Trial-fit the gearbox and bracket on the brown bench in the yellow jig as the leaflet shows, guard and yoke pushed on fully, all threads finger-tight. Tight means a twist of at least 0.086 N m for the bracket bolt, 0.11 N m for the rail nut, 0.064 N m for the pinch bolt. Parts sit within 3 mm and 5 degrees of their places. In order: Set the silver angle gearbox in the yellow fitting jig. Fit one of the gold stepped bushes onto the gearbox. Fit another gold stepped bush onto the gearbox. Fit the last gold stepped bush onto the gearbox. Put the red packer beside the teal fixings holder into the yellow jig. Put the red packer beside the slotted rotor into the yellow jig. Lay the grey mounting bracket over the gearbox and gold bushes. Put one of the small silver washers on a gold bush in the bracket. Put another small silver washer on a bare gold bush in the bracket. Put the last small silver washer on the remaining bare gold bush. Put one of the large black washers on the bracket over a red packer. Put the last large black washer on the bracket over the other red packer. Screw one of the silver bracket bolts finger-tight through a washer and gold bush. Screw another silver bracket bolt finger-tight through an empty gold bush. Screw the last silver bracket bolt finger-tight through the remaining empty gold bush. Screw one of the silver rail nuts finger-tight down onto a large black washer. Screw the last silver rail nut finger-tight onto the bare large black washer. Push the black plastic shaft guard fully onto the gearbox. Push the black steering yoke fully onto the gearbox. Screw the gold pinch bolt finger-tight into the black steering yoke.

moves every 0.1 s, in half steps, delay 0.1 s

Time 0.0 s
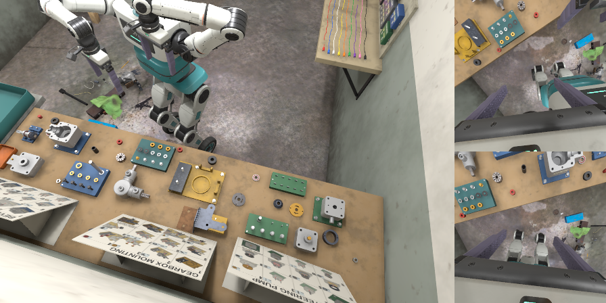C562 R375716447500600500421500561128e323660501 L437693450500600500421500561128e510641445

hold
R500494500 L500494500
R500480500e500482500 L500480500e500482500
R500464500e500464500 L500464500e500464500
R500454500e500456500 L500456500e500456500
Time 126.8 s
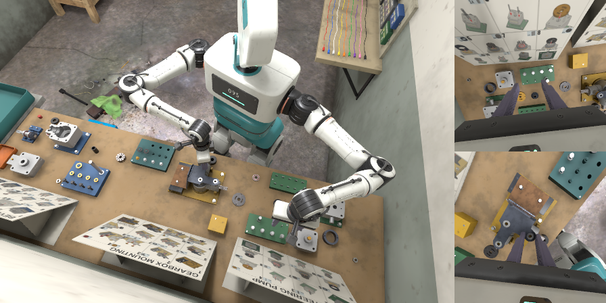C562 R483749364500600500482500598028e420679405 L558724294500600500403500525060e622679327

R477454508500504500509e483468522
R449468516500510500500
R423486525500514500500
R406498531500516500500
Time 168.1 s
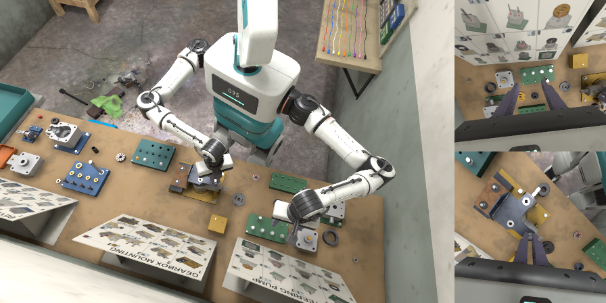C562 R496748344500600500595500532011e437685391 L558724294500600500403500525060e622679327

hold
R500500500500526500500
R500500500500574500500e498496501
R500500500500606500500
R500500500500614500500
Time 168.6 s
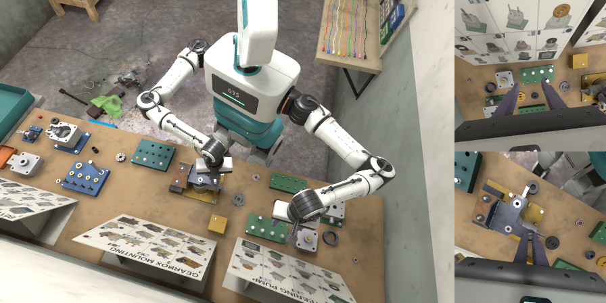C562 R496748344500600500600500496011e437684391 L558724294500600500403500525060e622679327

R500500500500616500500
R501500502500616500500e498498501
R501500502500616500500
R502500499500616500500
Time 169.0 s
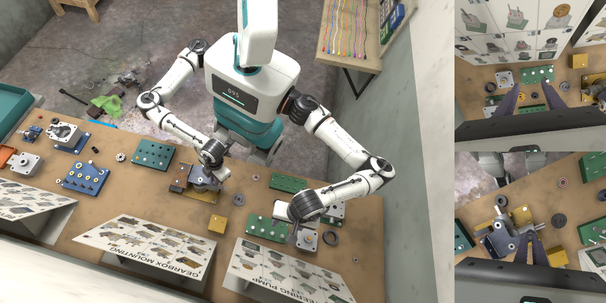C562 R496748344500600500561500421011e437685391 L558724294500600500403500525060e622679327

R502500499500616500500
R502500499500618500500e502500499
R502500499500618500500
R502500499498616501500
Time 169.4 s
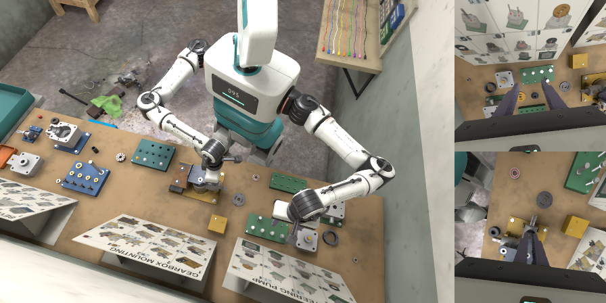C562 R496748345500600500478500402011e437685391 L558724295500600500403500525060e622679327

R502500499498616501500
R502500499499616498500e498502501
R502500499499616498500
R501500497498616501500
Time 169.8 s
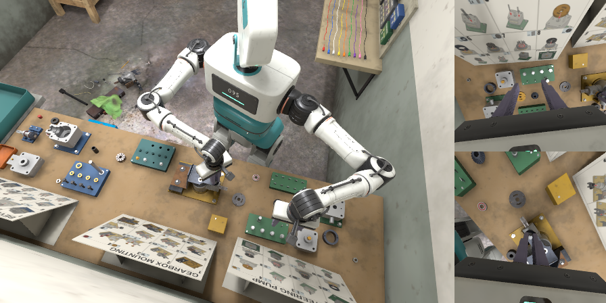C562 R496748345500600500411500454011e437686391 L558724295500600500403500525060e622679327

R501500497500616500500e500500500
R501500497499618498500
R501500497498618501500
R501500497498616501500
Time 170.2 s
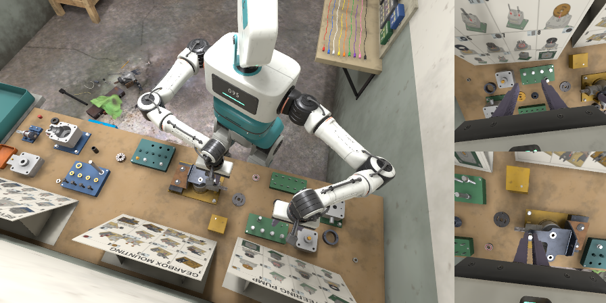C562 R496749345500600500408500539011e438687391 L558724295500600500403500525060e622679327

R499500498497616499500
R499500498497616499500e498504501
R499500498500616500500
R499500498500618500500
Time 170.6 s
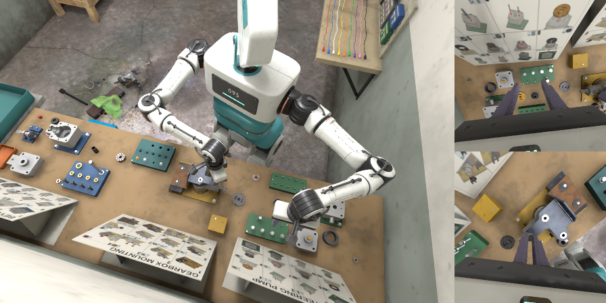C562 R496749345500600500470500596011e438688391 L558724294500600500403500525060e622679327

R499500498500592500500e498500501
R499500498500544500500
hold
hold
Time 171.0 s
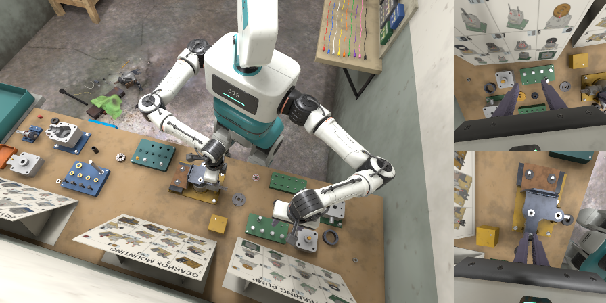C562 R496749344500600500523500597011e438689391 L558724295500600500403500525060e622680327

R500500500498500501510
R500500500498500501509
hold
hold
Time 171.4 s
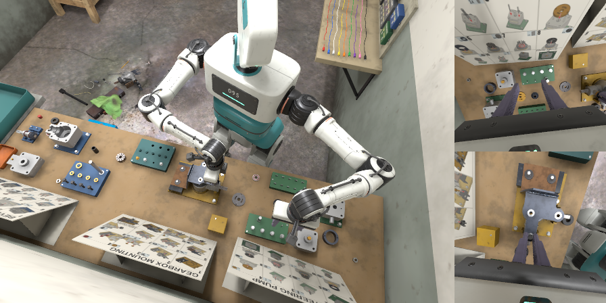C562 R496749344500600500523500597021e438689391 L558724294500600500403500525060e622679327

R500500500500492500500
R500500500500450500500
R500500500502408499500
R500500500502388499500
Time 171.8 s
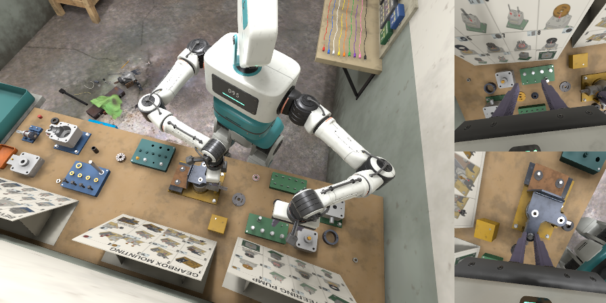C562 R496749344500600500498500600020e438688391 L558724294500600500403500525060e622679327

R500500500500384500500
R500500500500384500500e497492502
R500500500500384500500
R500500500500384500500
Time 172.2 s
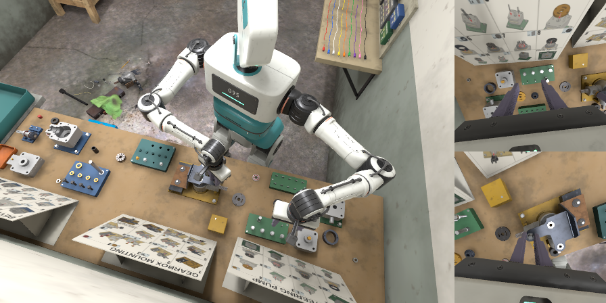C562 R496748344500600500422500563020e438688391 L558724294500600500403500525060e622679327

R498500501500384500500
R498500501500384500500e498492501
R500500500501384502500 Le501498502
R500500500501384502500e500494500
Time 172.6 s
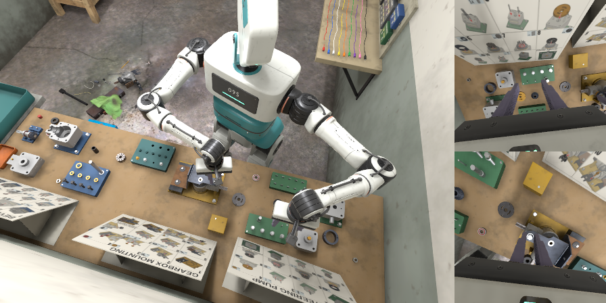C562 R496748344500600500402500481020e437687392 L558724294500600500403500525060e622678327

R500500500500384500500 Le496504498
R500498500500384500500
R500502500500384500500e498496501
R502498499500384500500
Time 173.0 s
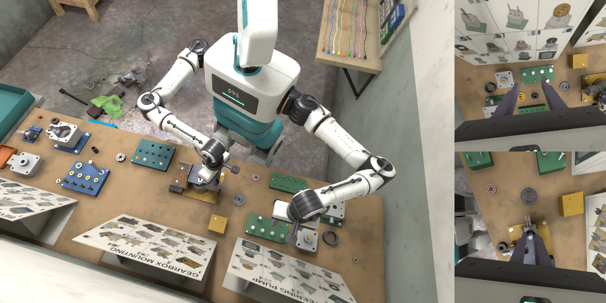C562 R496749345500600500452500412020e437686391 L558724295500600500403500525060e622679327

R500500500500386500500
R500502500500384500500
R499500498500384500500e497496502
R500500500500384500500
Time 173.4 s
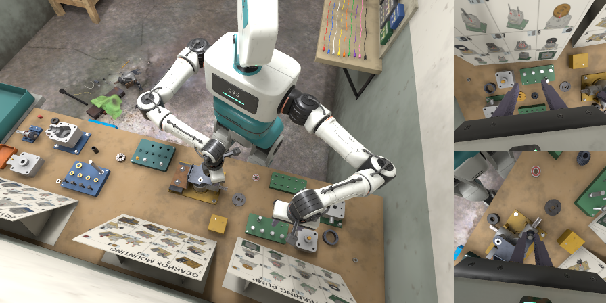C562 R496749344500600500536500407020e437686391 L558724294500600500403500525060e622678327

R500500500500384500500
R500500500500384500500
R500500500500384500500e498494501
R500500500500384500500 Le500504500
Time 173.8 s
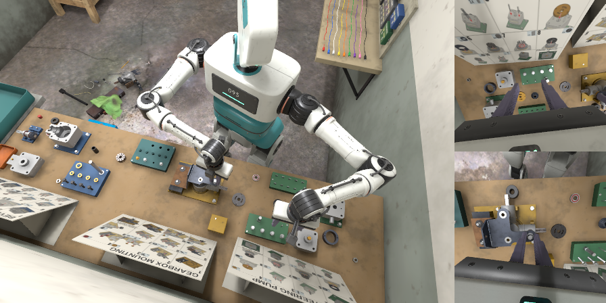C562 R496749344500600500595500468020e437685391 L558724294500600500403500525060e622678327

R500500500500392500500
R500500500500434500500
R500498500500476500500
hold
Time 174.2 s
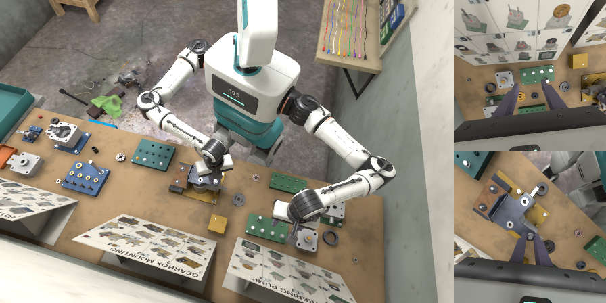C562 R496748344500600500596500529020e437685391 L558724294500600500403500525060e622679327

hold
R500502500500502500480
hold
R500500500
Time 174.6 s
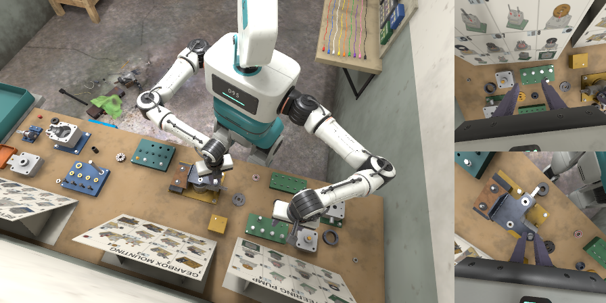C562 R496749344500600500596500529020e437685391 L558724294500600500403500525060e622679327

hold
hold
hold
R500500500500508500500
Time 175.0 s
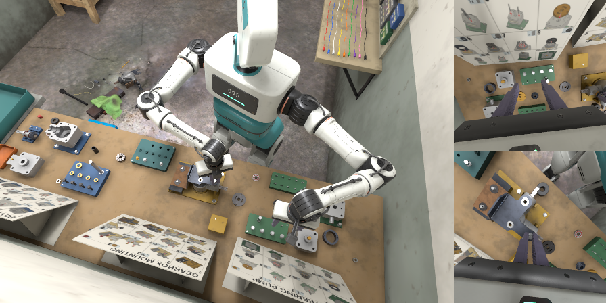C562 R496749344500600500596500529011e437685391 L558724295500600500403500525060e622679327

R500500500500548500500e498494501
R500500500500590500500
R500500500500610500500
R500500500500616500500
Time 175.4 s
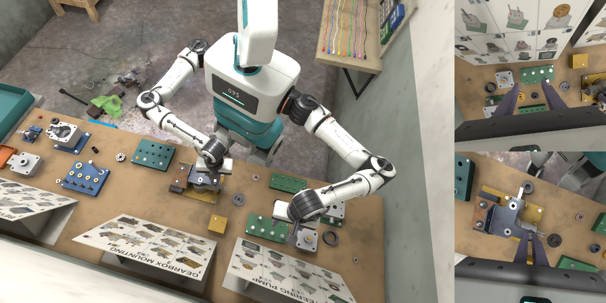C562 R496749344500600500599500484011e437684391 L558724295500600500403500525060e622679327

R500500500500616500500e500498500
R500500500500616500500
R500500500500616500500
R500500500500616500500
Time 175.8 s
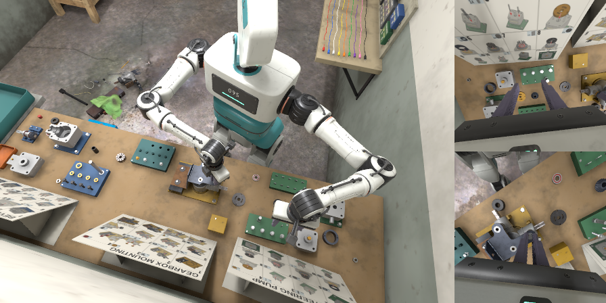C562 R496749344500600500551500414011e437685391 L558724295500600500403500525060e622679327

R502500499498616501500e500498500
R502500499498616501500
R502500499500616500500
R502500499499616498500
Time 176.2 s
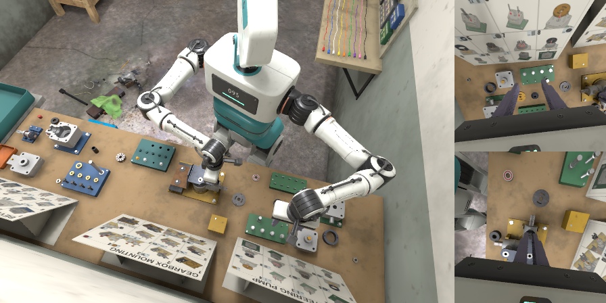C562 R496749344499600500467500406011e438685391 L558724295500600500403500525060e622679327

R502500499499616498500e497500502
R502500499500616500500
R502500499500616500500
R501500497498616501500
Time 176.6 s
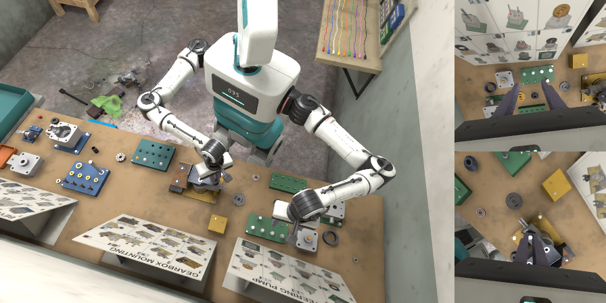C562 R496749345500600500406500465011e438686391 L558724295500600500403500525060e622679327

R501500497498616501500
R501500497497616499500e498502501
R499500498497616499500
R499500498499616498500
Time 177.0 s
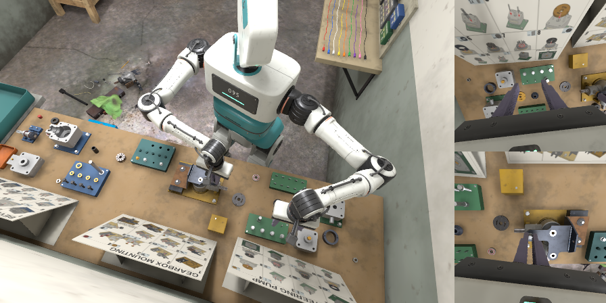C562 R496749345499600500413500549011e438687391 L558724295500600500403500525060e622679327

R499500498500616500500e500502500
R499500498500616500500
R499500498498616501500
R499500498498608501500
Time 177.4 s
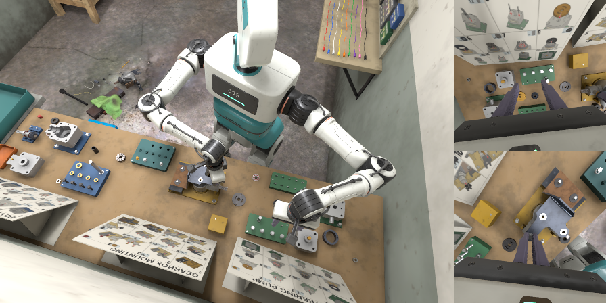C562 R496749344500600500481500598011e438688391 L558724295500600500403500525060e622679327

R500500500500568500500
R500500500500526500500
hold
hold
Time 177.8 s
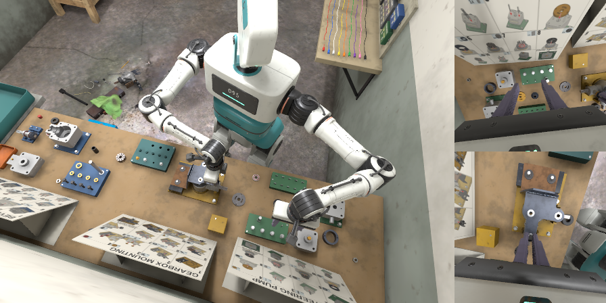C562 R496749344500600500523500597011e438690391 L558724294500600500403500525060e622679327

R500500500500498500510
R500500500500498500509
hold
hold
hold
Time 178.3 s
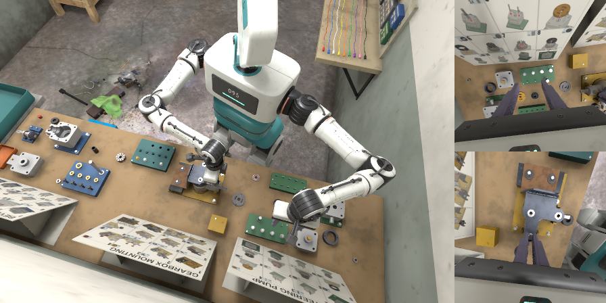C562 R496749344500600500522500597011e438690391 L558724295500600500403500525060e622679327

hold
R500500500500492500500
R500500500500452500500e497494502
R500500500500408500500
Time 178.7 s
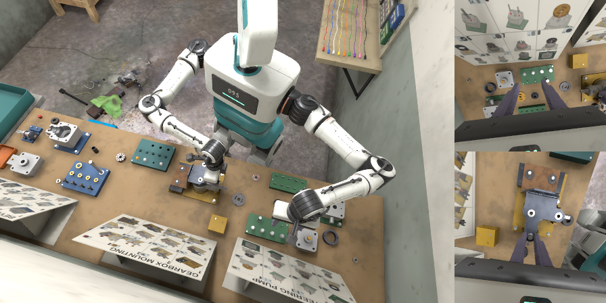C562 R496749344500600500520500598020e438689391 L558724295500600500403500525060e622679327

R500500500500388500500
R500500500500386500500e497494502
R500500500500384500500 Le500502500
R500500500500384500500
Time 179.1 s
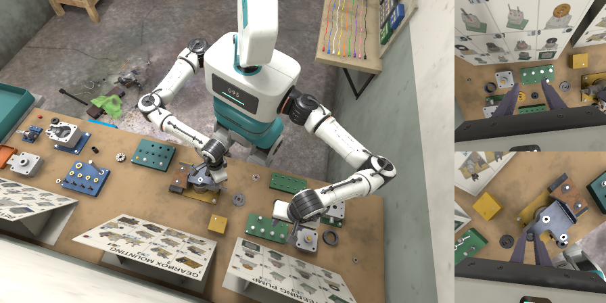C562 R496749344500600500447500585020e438688391 L558724294500600500403500525060e622678327

R500500500501384502500e498494501
R499498498500384500500
R500500500500384500500
R500502500501384502500e498494501
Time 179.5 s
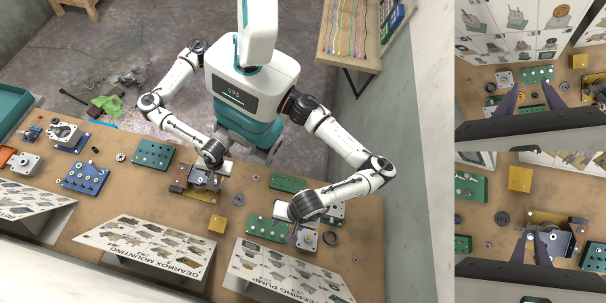C562 R496749344500600500401500513020e437687391 L558724294500600500403500525060e622678327

R500500500501384502500
R500500500500384500500
R500500500500384500500
R500500500500384500500e498494501
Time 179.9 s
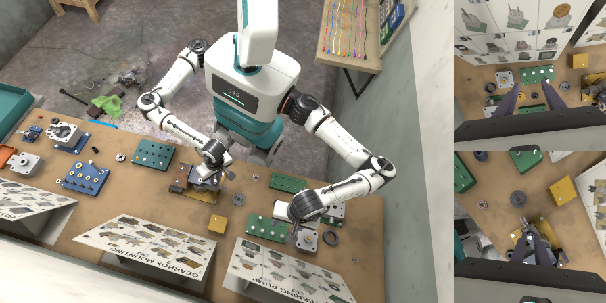C562 R496749344500600500426500433020e437686391 L558724294500600500403500525060e622678327

R500500500500384500500 Le500502500
R500500500500384500500
R500500500501384502500
R500498500500384500500e500492500
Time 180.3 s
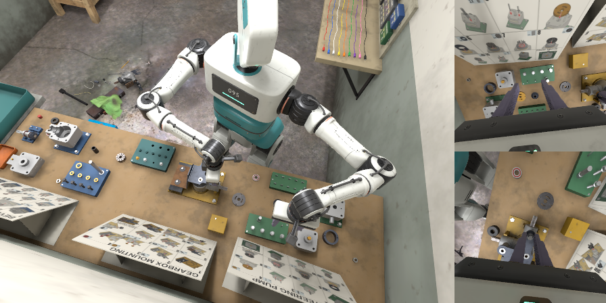C562 R496749344500600500504500400020e437686391 L558724295500600500403500525060e622679327

R500500500500384500500 Le500500500
R500502500500386500500
R500502500500384500500e498498501
R499498498500384500500
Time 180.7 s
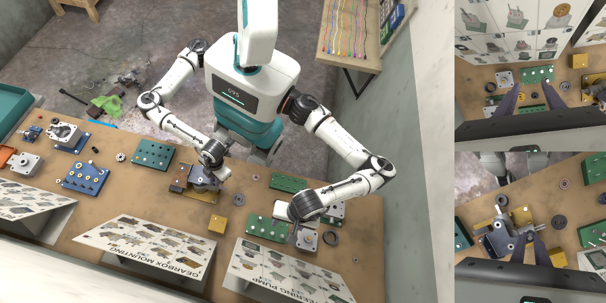C562 R496749345500600500579500439020e437685391 L558724295500600500403500525060e622679327

R500500500500384500500
R500500500500392500500
R500500500500432500500
hold
